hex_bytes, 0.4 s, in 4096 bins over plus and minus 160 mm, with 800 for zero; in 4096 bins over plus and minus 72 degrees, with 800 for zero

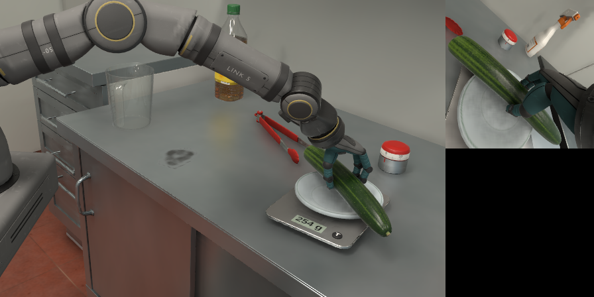R 247 450 799, 5 100 2, 96 -5 29, 36, tips 13 15 104, 17 64 105, 3 64 105. Camera 514, 2 44 90, 100 -5 0

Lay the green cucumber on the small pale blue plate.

7FF7FE8088008008007E47F76F183B8038B481D7FD877813
